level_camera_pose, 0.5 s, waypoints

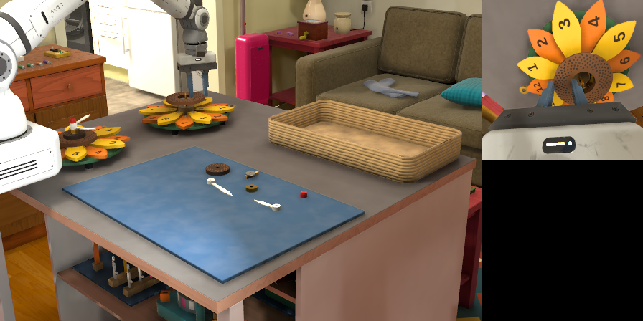R -143 535 1960, 0 100 0, -95 0 -30, 33. Base. Camera 625, -1 36 93, 100 2 0
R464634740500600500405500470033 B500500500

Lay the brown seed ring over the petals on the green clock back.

R464636740500600500405500470000
